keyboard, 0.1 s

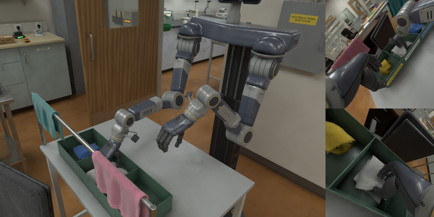R -194 743 829, 10 99 10, -72 14 -68, 32, tips 15 24 124, 21 71 125, 4 71 125, -13 69 122, -28 69 109. L 47 551 755, -8 100 -3, 95 9 31, 43, tips 15 -18 124, 21 -76 125, 4 -76 125, -13 -76 122, -27 -78 109. Base. Camera 794, 2 46 89, 100 -4 0

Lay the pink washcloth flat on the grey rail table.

R> d1 r1 z2
